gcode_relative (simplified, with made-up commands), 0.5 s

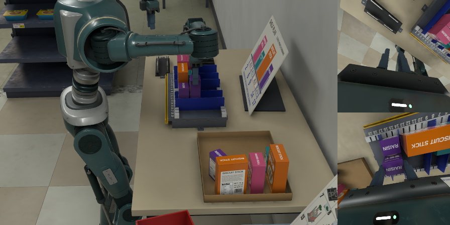R 391 -80 1020, 0 0 -100, 25 97 0, 49. L 315 330 1102, 0 0 -100, 12 -99 0, 24. Base. Camera -88 -1566 1797, 21 83 -51, 97 -26 -3

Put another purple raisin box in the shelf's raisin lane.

T1 G91 G1 X-3.2 Y1.4 Z-29.1 A0.3 B0.1 C-0.3 S44.6
